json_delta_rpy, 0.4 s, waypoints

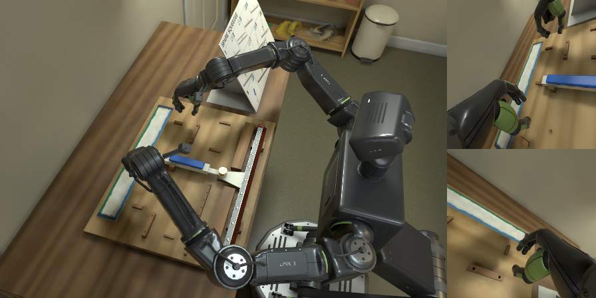R 596 -149 80, 0 0 -100, 99 -14 0, 30, tips 15 24 124, 24 69 125, 6 69 125, -10 40 66, -21 39 59. L 616 134 90, -1 1 -100, -70 71 1, 33, tips 15 -23 124, 24 -70 126, 6 -71 125, -10 -40 66, -22 -39 60. Base. Camera 289 621 945, 13 -59 -79, -96 -27 4

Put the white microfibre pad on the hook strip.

{"right": {"position": {"x": 72.6, "y": -5.4, "z": -20.9}, "rotation": {"roll": -0.1, "pitch": -0.3, "yaw": -8.4}, "grip": 0.35, "thumb": {"thumb_x": 0.0, "thumb_y": -1.6, "thumb_z": 0.1}, "index": {"index_x": 0.0, "index_y": 1.6, "index_z": 0.7}, "middle": {"middle_x": 0.0, "middle_y": 1.2, "middle_z": 0.2}, "ring": {"ring_x": 0.0, "ring_y": -0.1, "ring_z": 1.1}, "little": {"little_x": 0.9, "little_y": 0.0, "little_z": 0.1}}, "left": {"position": {"x": 49.3, "y": 59.3, "z": -19.2}, "rotation": {"roll": 0.0, "pitch": -0.4, "yaw": 26.3}, "grip": 0.35, "thumb": {"thumb_x": 0.0, "thumb_y": -0.1, "thumb_z": 0.0}, "index": {"index_x": 0.0, "index_y": -0.1, "index_z": 0.0}, "middle": {"middle_x": 0.0, "middle_y": -0.1, "middle_z": 0.0}, "ring": {"ring_x": 0.0, "ring_y": -0.1, "ring_z": -0.2}, "little": {"little_x": 0.3, "little_y": 0.0, "little_z": 0.0}}, "base": {"forward": 0.1, "left": 0.0, "turn_left": 0.0}}
